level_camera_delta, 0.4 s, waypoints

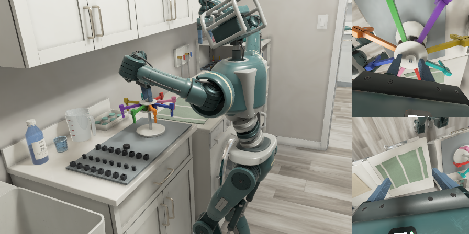R 150 262 1777, 0 100 0, -53 0 -85, 110. L -168 485 1471, 10 99 7, -53 0 85, 44. Base. Camera 680, -2 37 93, 100 6 0

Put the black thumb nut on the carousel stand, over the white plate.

L499484498500500500500 B500500500
